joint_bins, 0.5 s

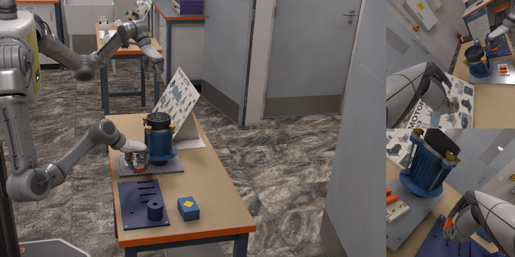R joints 3 30 -48 121 -14 -69 54, 489 -148 77, 16 2 -99, 98 10 16, 17, tips 14 25 134, 17 68 135, 7 49 68, -12 47 60. L joints 29 38 -6 121 64 -97 -6, 589 253 306, 0 0 -100, -62 78 0, 26, tips 14 -22 134, 16 -80 135, 7 -47 80, -11 -43 71. Torso joints 854. Base. Camera 335 -1644 963, 21 88 -43, 98 -22 4

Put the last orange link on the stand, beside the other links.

132 76 98 112 80 88 143 4 128 128 128 128 128 128 128 128 128 128 128 128 128 128 128 128 128 128 128 64 128 128 128 128 128 128 128 128 128 128 128 128 128 128 128 128
